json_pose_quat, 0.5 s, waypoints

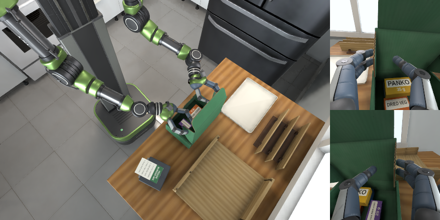R 639 87 183, 96 26 -14, 26 -97 0, 42, tips 0 -27 145, 12 32 147, -12 31 146. L 616 276 182, 99 -2 -14, -2 -100 0, 40, tips 0 26 145, 12 -32 147, -12 -31 146. Base. Camera 778 -176 993, -30 26 -92, 65 76 0
{"right": {"position": [0.639, 0.087, 0.183], "rotation": [0.085, -0.748, -0.099, -0.650], "gripper": 0.042, "thumb": [0.000, -0.027, 0.145], "index": [0.012, 0.032, 0.147], "middle": [-0.012, 0.031, 0.146]}, "left": {"position": [0.616, 0.276, 0.182], "rotation": [0.006, 0.754, -0.007, 0.656], "gripper": 0.040, "thumb": [0.000, 0.026, 0.145], "index": [0.012, -0.032, 0.147], "middle": [-0.012, -0.031, 0.146]}, "base": [0.000, 0.000, 0.000]}

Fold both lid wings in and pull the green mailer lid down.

{"right": {"position": [0.644, 0.084, 0.183], "rotation": [0.088, -0.748, -0.102, -0.650], "gripper": 0.032, "thumb": [0.000, -0.018, 0.145], "index": [0.012, 0.031, 0.147], "middle": [-0.012, 0.030, 0.147]}, "left": {"position": [0.621, 0.280, 0.182], "rotation": [0.011, 0.755, -0.012, 0.656], "gripper": 0.031, "thumb": [0.000, 0.017, 0.145], "index": [0.012, -0.030, 0.147], "middle": [-0.012, -0.030, 0.146]}}
